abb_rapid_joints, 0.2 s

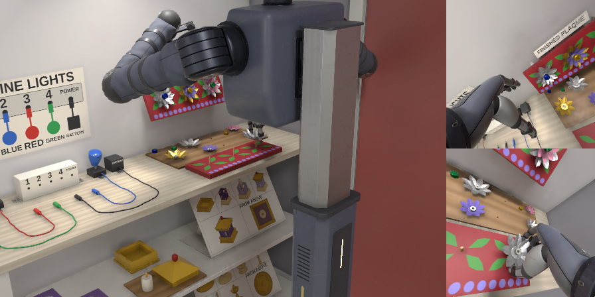R joints 15 66 -48 117 16 -66 81, 446 -345 67, 0 0 -100, 92 -39 0, 42, tips 15 9 124, 15 87 125, 6 44 70, -10 41 62, -22 40 56. L joints 68 8 -58 92 30 -101 59, 591 -18 314, 0 0 -100, -100 0 0, 96, tips 15 12 123, 21 -106 124, 4 -106 125, -13 -107 122, -28 -104 102. Torso joints 788. Base. Camera -789 971 683, 69 -64 -35, -69 -73 -2
T_ROB_R: MoveAbsJ [15.4,65.6,-47.8,117.5,16.3,-66.3,81.0], vmax, fine, tool0;
T_ROB_R: g_MoveTo 42.0;
T_ROB_R: Set_thumb [15.2,8.5,124.5];
T_ROB_R: Set_index [14.9,87.1,125.3];
T_ROB_R: Set_middle [5.8,44.0,69.6];
T_ROB_R: Set_ring [-9.7,41.2,62.2];
T_ROB_R: Set_little [-21.6,39.6,56.2];
T_ROB_L: MoveAbsJ [67.8,8.2,-57.6,91.7,30.5,-101.3,58.8], vmax, fine, tool0;
T_ROB_L: g_MoveTo 96.0;
T_ROB_L: Set_thumb [15.0,12.0,123.1];
T_ROB_L: Set_index [21.1,-105.6,124.2];
T_ROB_L: Set_middle [4.0,-106.2,125.3];
T_ROB_L: Set_ring [-12.6,-106.9,121.5];
T_ROB_L: Set_little [-28.1,-104.4,102.2];
Set_torso [787.6];
Set_base [0.0,0.0,0.0];

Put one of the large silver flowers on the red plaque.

T_ROB_R: MoveAbsJ [15.1,65.6,-47.9,117.5,16.0,-66.1,81.2], vmax, fine, tool0;
T_ROB_R: g_MoveTo 27.0;
T_ROB_R: Set_thumb [15.3,11.7,124.5];
T_ROB_R: Set_index [15.0,84.6,125.4];
T_ROB_R: Set_middle [5.8,44.0,69.5];
T_ROB_R: Set_ring [-9.7,41.3,62.1];
T_ROB_R: Set_little [-21.4,39.6,56.0];
